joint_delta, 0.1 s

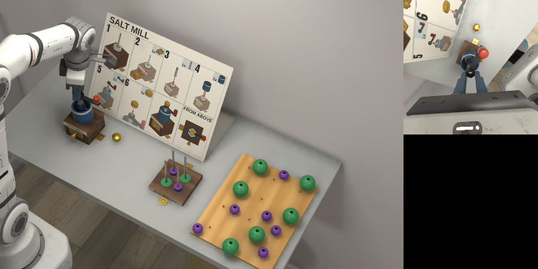R joints -9 7 114 8 62 -119, 458 95 169, -7 12 -99, -83 -56 0, 19. Torso joints 385. Base. Camera -368 -847 1563, 51 33 -79, 56 -83 2

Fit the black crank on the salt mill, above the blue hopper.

R499510502503497499481 B500500500
